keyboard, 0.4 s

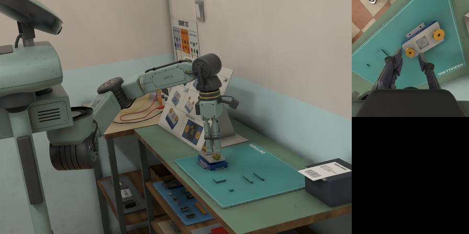R 64 553 1592, 2 100 0, 27 -1 96, 40. Camera 638, -3 27 96, 99 11 0

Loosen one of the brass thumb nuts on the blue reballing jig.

> f5 e4 j1
